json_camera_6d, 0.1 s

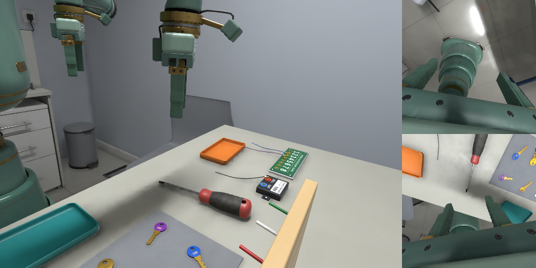R -42 -51 426, -7 93 35, 0 35 -94, 59. L -342 -179 639, -7 93 35, 30 35 -88, 110. Camera 1086, 6 -93 -35
{"right": {"position": [-0.042, -0.051, 0.426], "rotation": [0.997, 0.068, 0.028, 0.003, 0.350, -0.937], "gripper": 0.059}, "left": {"position": [-0.342, -0.179, 0.639], "rotation": [0.950, -0.050, 0.308, 0.305, 0.355, -0.884], "gripper": 0.110}}

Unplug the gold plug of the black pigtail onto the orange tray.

{"right": {"position": [0.007, -0.024, 0.445], "rotation": [0.995, 0.083, -0.059, -0.084, 0.341, -0.936], "gripper": 0.050}, "left": {"position": [-0.342, -0.179, 0.639], "rotation": [0.950, -0.049, 0.308, 0.304, 0.354, -0.884], "gripper": 0.110}}
